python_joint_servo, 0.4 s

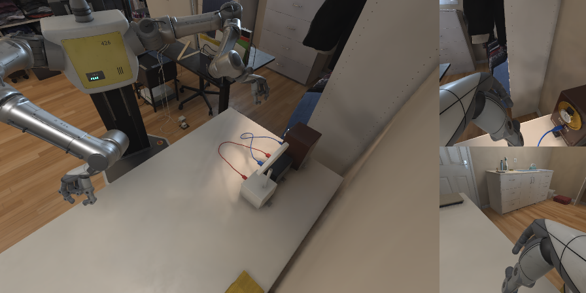R joints 105 34 -119 78 -85 96 15, 647 -231 122, 42 -34 -84, -63 -78 0, 15, tips 16 29 122, 17 73 124, 7 47 80, -11 44 71. L joints 62 92 -71 125 50 -98 167, 581 547 202, 51 13 -85, 27 -96 2, 15, tips 16 -29 122, 18 -73 123, 6 -47 80, -11 -44 71. Torso joints 642. Base. Camera 1123 -30 763, -55 37 -75, 51 86 4
right.servo_j([1.835, 0.600, -2.084, 1.354, -1.484, 1.679, 0.258])
right.gripper.move(0.015)
right.move_thumb(0.016, 0.029, 0.122)
right.move_index(0.017, 0.073, 0.124)
right.move_middle(0.007, 0.047, 0.080)
right.move_ring(-0.011, 0.044, 0.071)
left.servo_j([1.074, 1.612, -1.235, 2.186, 0.881, -1.710, 2.914])
left.gripper.move(0.015)
left.move_thumb(0.016, -0.029, 0.122)
left.move_index(0.018, -0.073, 0.123)
left.move_middle(0.006, -0.047, 0.080)
left.move_ring(-0.011, -0.044, 0.071)
torso.move(0.642)
base.move(0.000, 0.000, 0.000)

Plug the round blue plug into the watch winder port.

right.servo_j([1.835, 0.599, -2.084, 1.352, -1.484, 1.679, 0.255])
right.move_thumb(0.016, 0.028, 0.122)
right.move_ring(-0.011, 0.044, 0.072)
left.servo_j([1.147, 1.764, -1.176, 2.386, 1.025, -1.799, 2.925])
left.move_thumb(0.017, -0.029, 0.122)
left.move_index(0.018, -0.074, 0.123)
left.move_ring(-0.011, -0.044, 0.070)
